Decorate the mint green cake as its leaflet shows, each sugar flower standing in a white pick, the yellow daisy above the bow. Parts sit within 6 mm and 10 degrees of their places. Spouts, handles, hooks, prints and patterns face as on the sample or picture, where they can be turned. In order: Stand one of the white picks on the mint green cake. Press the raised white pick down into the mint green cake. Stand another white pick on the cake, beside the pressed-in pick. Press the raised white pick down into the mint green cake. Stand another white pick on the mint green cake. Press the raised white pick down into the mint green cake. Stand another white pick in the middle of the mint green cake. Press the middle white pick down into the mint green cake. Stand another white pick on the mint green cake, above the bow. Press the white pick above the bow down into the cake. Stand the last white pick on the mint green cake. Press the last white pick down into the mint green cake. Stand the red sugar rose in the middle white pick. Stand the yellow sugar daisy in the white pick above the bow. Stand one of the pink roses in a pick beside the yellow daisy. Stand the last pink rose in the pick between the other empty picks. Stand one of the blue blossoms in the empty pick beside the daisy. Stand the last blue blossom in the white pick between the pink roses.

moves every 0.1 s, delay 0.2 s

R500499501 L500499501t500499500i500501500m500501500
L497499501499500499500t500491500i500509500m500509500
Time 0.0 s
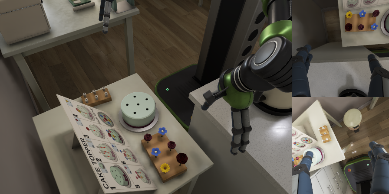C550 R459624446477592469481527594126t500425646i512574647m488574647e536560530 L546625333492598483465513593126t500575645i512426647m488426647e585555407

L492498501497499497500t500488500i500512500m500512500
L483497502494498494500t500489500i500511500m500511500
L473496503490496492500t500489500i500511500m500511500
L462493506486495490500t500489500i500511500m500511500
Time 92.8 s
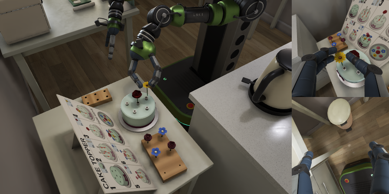C550 R455676470477592469482527595126t500425646i512574647m488574647e534611553 L499643386511549414403525501022t500521645i512484646m488480647e592611459

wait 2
L500503502500500502500
L500506504499500504500
L500508504
L501508503
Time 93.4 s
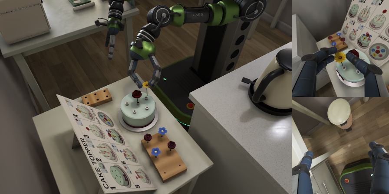C550 R455676470477592469482527595126t500425646i512574647m488574647e534611553 L498643387511550414403524502022t500521645i512484646m488480647e592611459

L501509501
L501510500
L501513500
L500514500
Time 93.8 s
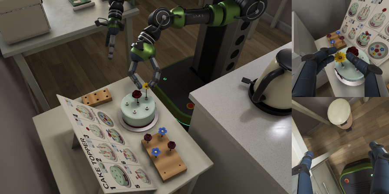C550 R455676470477592469482527595126t500425646i512574647m488574647e534611553 L498647388510549413402522501022t500521645i512484646m488480647e593611459

L500514501
L500512501
L501510500
L501507500
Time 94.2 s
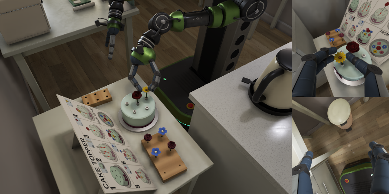C550 R455676470477592469482527595126t500425646i512574647m488574647e534611553 L498651388510549413402522501022t500521645i512484646m488479647e593611459

L501504500
hold
hold
hold
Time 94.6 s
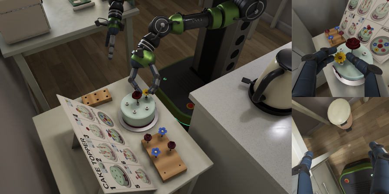C550 R455676470477592469482527595126t500425646i512574647m488574647e534611553 L498654387510549413402521501022t500521645i512484646m488479647e592611459

Lm500502500
Lt500501500m500501500
Lt500502500i500498500m500498500
Lt500503500i500497500m500497500
Lt500504500i500495500m500496500
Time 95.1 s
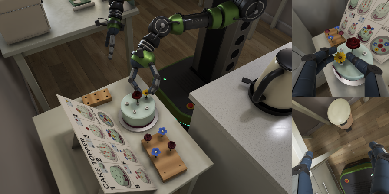C550 R455676470477592469482527595126t500425646i512574647m488574647e534611553 L498654387510549413402521501024t500522645i512484646m488479647e592611459

Lt500502500i500493500
hold
hold
hold
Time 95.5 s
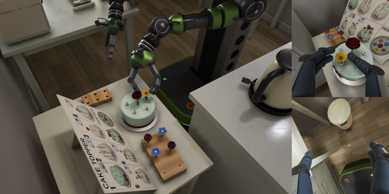C550 R455676470477592469482527595126t500425646i512574647m488574647e534611553 L498654387510549413402521501032t500525645i512477647m488475647e592611459

hold
L501498501
L501494501
L501489501
L501482500
L502474498
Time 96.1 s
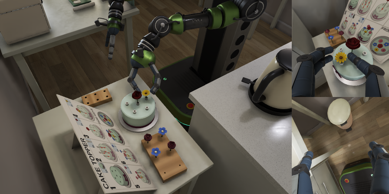C550 R455676470477592469482527595126t500425646i512574647m488574647e534611553 L498653388510549413402521501032t500525645i512476647m488475647e593611459

L505465493500498500500
L513468482499497499500
L523481467499495499500
L530498454499495499500
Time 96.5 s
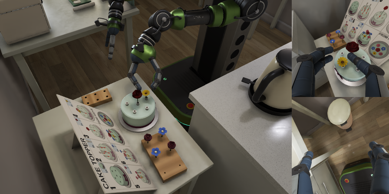C550 R455676470477592469482527595126t500425646i512574647m488574647e534611553 L499644386510549414402521501032t500525645i512476647m488475647e593611459

L532511447499495499500
L530519443499496499500
L526522441499496499500
L521523441499496499500
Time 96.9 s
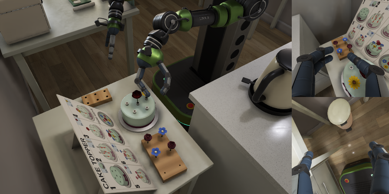C550 R455676470477592469482527595126t500425646i512574647m488574647e534611553 L509643372516549414403523495033t500525645i512476647m488475647e593611460

L516523442499496499500
L512521450499497499500
L509518462499497499500
L506512477
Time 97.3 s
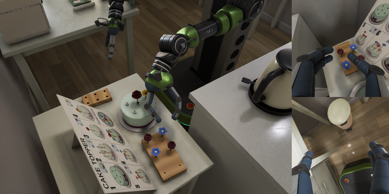C550 R455676470477592469482527595126t500425646i512574647m488574647e534611553 L516651352520547414403524490033t500525645i512476647m488475647e587611455

L503506489
hold
hold
hold
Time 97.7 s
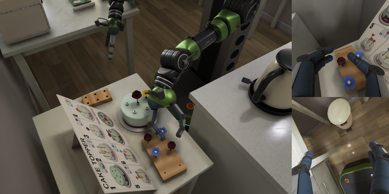C550 R455676470477592469482527595126t500425646i512574647m488574647e534611553 L517655344523547414404525488033t500525645i512476647m488475647e584611452

L502506498
L504513496
L504518496
L503519497
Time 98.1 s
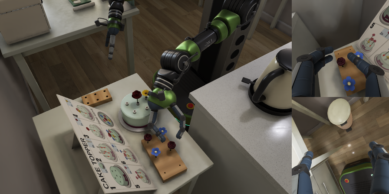C550 R455676470477592469482527595126t500425646i512574647m488574647e534611553 L518657343523547415404525488033t500525645i512476647m488475647e584611452

L502518499
L501515500
L501510501
hold
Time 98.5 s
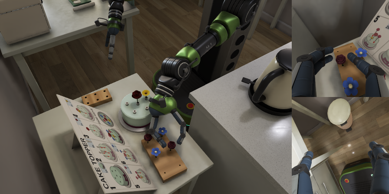C550 R455676470477592469482527595126t500425646i512574647m488574647e534611553 L519664342523547414404525488033t500525645i512476647m488475647e583611451

hold
L500499500
Lt500501500
hold
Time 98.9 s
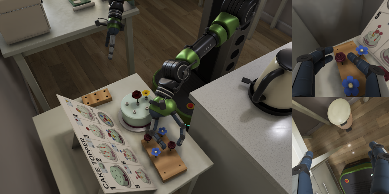C550 R455676470476592469482527595126t500425646i512574647m488574647e534611553 L519665342522547415404525488033t500525645i512476647m488475647e582611450

hold
Lt500496500i500504500m500505499
Li500505500m500506499
Lt500495500m500506500
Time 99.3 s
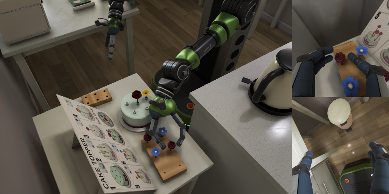C550 R455676470477592469482527595126t500425646i512574647m488574647e534611553 L518665342522547415404525488032t500525645i512476647m488476647e582611450

Lt500496500i500505500m500505500
Lt500499500i500501500m500501500
Lt500496499i500503499m500503499
Lt500494498i500504498m500504498
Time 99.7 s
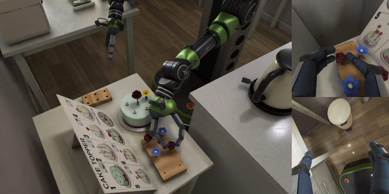C550 R455676470477592469482527595126t500425646i512574647m488574647e534611553 L518665342522547415404525488022t500521645i512482647m488481647e582611450

L501494501i500504499
L501488501m500505498
L501479501i500502500m500506499
L500473502
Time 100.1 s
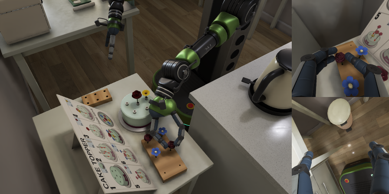C550 R455676470477592469482527595126t500425646i512574647m488574647e534611553 L519663342522547414404525488019t500519645i512485645m488480646e583611451

L495466510
L490463521t500496499i500501500m500507498
L485460532
L482458538
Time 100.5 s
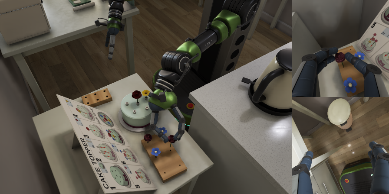C550 R455676470477592469482527595126t500425646i512574647m488574647e534611553 L517654345522547415404525488018t500519645i512486645m488481647e584611453

L480458542
L478459543
L476460544
L474463545
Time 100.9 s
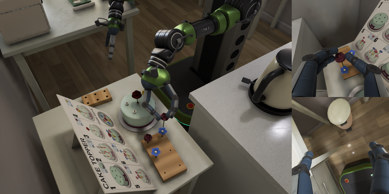C550 R455676470477592469482527595126t500425646i512574647m488574647e534611553 L510640358522547414404525489018t500519645i512487645m488481647e587611456

L471467547
L469472548
L467479547
L467489546
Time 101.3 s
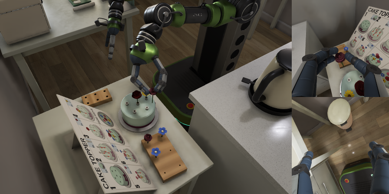C550 R455676470476592469482527595126t500425646i512574647m488574647e534611553 L500629373522547414404525488018t500519645i512487645m488481647e584611456

L471506539
L477522532
L485534521501500500500
L491538513
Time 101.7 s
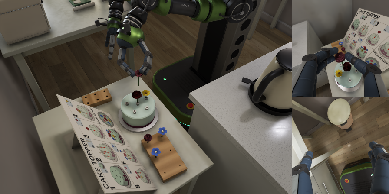C550 R455676470477592469482527595126t500425646i512574647m488574647e534611553 L490629386523546414404525488018t500519645i512487645m488481647e578610455

L496535506
L498527503
L500517501
hold
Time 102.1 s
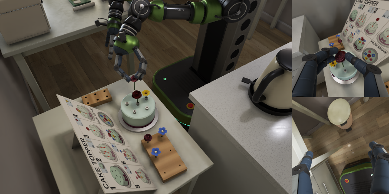C550 R455676470477592469482527595126t500425646i512574647m488574647e534611553 L488641390523547415404525488018t500519645i512487645m488481647e577610456

hold
hold
hold
L499503502499500499500
L498506504499500498500
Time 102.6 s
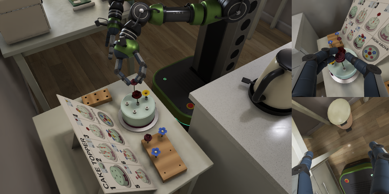C550 R455676470477592469482527595126t500425646i512574647m488574647e534611553 L488643390523547415404525488018t500519645i512487645m488481647e577610456

L498508504499500498500
L500508502
L501509501
L501510500
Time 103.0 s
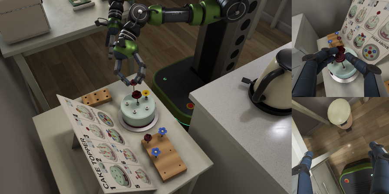C550 R455676470477592469482527595126t500425646i512574647m488574647e534611553 L487645390524546414404527488018t500519645i512487645m488481647e575610456

L501513500
L500514500
L501515501
L501513501
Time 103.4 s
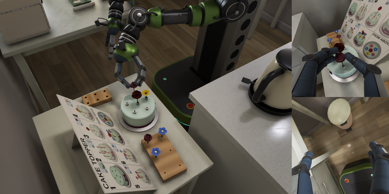C550 R455676470477592469482527595126t500425646i512574647m488574647e534611553 L487648390524546414404527488018t500519645i512487645m488481647e575610456

L501511501
L500508500
hold
L501502500
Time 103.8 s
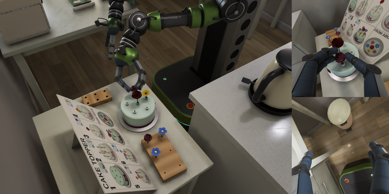C550 R455676470477592469482527595126t500425646i512574647m488574647e534611553 L487653391524546414404527488018t500519645i512487645m488481647e575610456

Lm500508497
hold
hold
Lt500498500m500504499
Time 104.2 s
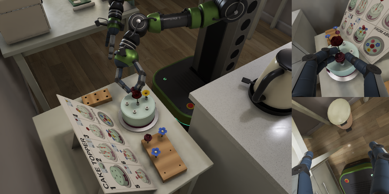C550 R455676470477592469482527595126t500425646i512574647m488574647e534611553 L487654391524546414404527488017t500519645i512487645m488481646e575610456

Lt500499500m500500501
Lt500502500i500498500m500498500
Lt500503500i500497500m500497500
Lt500504500i500495500m500497499
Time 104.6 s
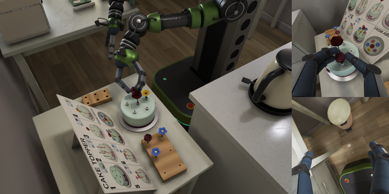C550 R455676470477592469482527595126t500425646i512574647m488574647e534611553 L487654391524546414404527488019t500519645i512487645m488479647e575610456

Lm500497500
Lt500502500i500494501m500499500
Lt500502500i500495501
Li500495501
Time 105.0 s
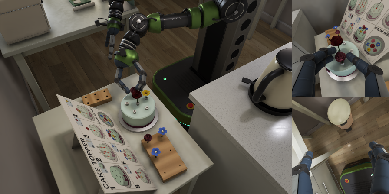C550 R455676470477592469482527595126t500425646i512574647m488574647e534611553 L487654390524546414404527488026t500523645i512482645m488477647e575610456

hold
L500497500
L500495500
L501494500
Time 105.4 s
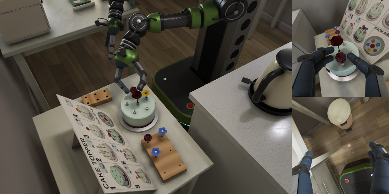C550 R455676470477592469482527595126t500425646i512574647m488574647e534611553 L487654390524546414404527488030t500524645i512477646m488477647e575610456

hold
hold
L501499501
hold
